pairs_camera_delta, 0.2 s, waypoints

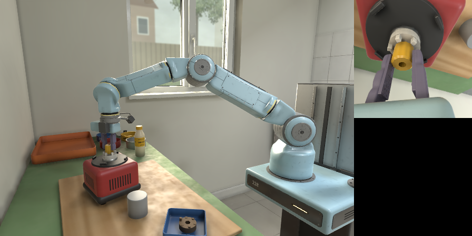R -233 101 774, 0 98 18, 91 7 -40, 27. Base. Camera 1277, -1 -98 -18

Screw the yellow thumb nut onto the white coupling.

position x=-4 y=+1 z=-5 rotation rx=+0.2 ry=+25.6 rz=+4.7 grip=-26 | base forward=+0 left=+0 turn_left=+0.0
